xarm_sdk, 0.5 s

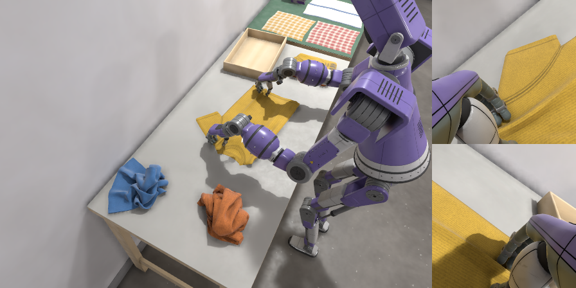R 534 -185 16, 0 0 -100, 100 -3 0, 28, tips 15 24 125, 21 67 126, 4 69 125, -12 68 122. L 544 225 16, 0 0 -100, -100 3 0, 30, tips 15 -23 124, 21 -68 126, 4 -68 125, -12 -68 122. Base. Camera 68 967 1091, 35 -52 -78, -83 -55 0
right.set_servo_cartesian([533.6, -185.2, 16.3, 179.9, 0.2, 88.5])
right.set_gripper_position(252)
right.move_thumb(15.0, 24.4, 124.8)
right.move_index(20.9, 67.3, 125.7)
right.move_middle(3.9, 68.5, 125.2)
right.move_ring(-12.1, 68.4, 121.6)
left.set_servo_cartesian([544.4, 225.5, 16.2, -179.8, -0.1, -91.5])
left.set_gripper_position(265)
left.move_thumb(15.2, -23.1, 124.5)
left.move_index(21.1, -67.6, 125.8)
left.move_middle(4.1, -68.4, 125.2)
left.move_ring(-12.1, -68.2, 121.7)
base.move(0.0, 0.0, 0.0)

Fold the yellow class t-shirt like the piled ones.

right.set_servo_cartesian([533.5, -185.4, 14.3, 180.0, 0.2, 88.5])
right.set_gripper_position(79)
right.move_thumb(14.9, 34.6, 124.4)
right.move_index(20.9, 55.5, 125.2)
right.move_middle(3.9, 58.8, 125.2)
right.move_ring(-12.1, 58.8, 121.7)
left.set_servo_cartesian([544.0, 225.6, 14.1, -180.1, -0.1, -91.5])
left.set_gripper_position(106)
left.move_thumb(15.2, -31.4, 124.6)
left.move_index(21.1, -55.4, 125.9)
left.move_middle(4.1, -58.8, 125.2)
left.move_ring(-12.1, -58.5, 121.7)
base.move(-0.1, 0.2, 0.0)
